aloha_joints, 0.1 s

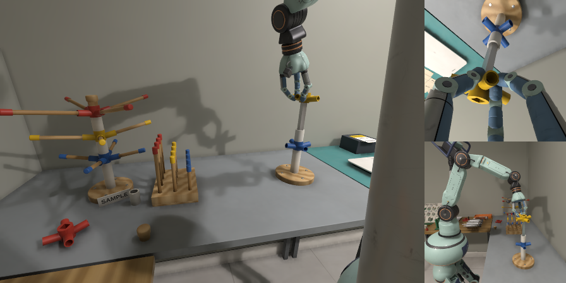R joints 0 12 99 -24 55 -5, 497 -82 329, 16 -33 -93, 95 32 5, 11, tips 0 -24 151, 8 4 147, -7 5 147. Torso joints 285. Base. Camera -135 335 401, 93 -16 -33, -18 -98 -2
[-0.001, 0.204, 1.733, -0.418, 0.954, -0.092, 0.08, 0.000, -0.024, 0.151, 0.008, 0.004, 0.147, -0.007, 0.005, 0.147, 0.285, 0.000, 0.000, 0.000]

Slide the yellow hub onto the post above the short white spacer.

[0.002, 0.219, 1.746, -0.412, 0.929, -0.089, 0.00, 0.000, -0.011, 0.146, 0.004, -0.004, 0.144, -0.004, -0.004, 0.144, 0.285, 0.000, 0.000, 0.000]
